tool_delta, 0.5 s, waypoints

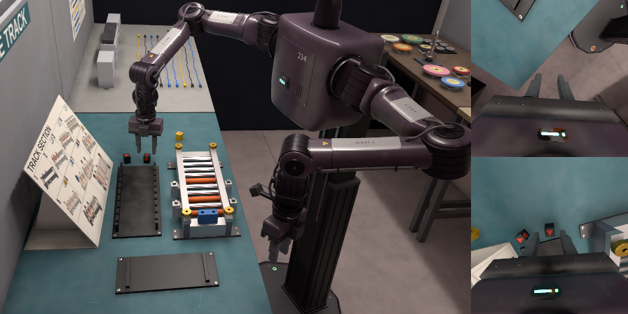R -246 845 1342, 0 100 0, 100 0 -4, 42. L 168 760 782, 0 100 0, 68 0 74, 33. Base. Camera 898, 4 53 84, 100 -8 0

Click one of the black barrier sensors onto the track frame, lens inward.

R499501532500500500460 L500500500 B500500500
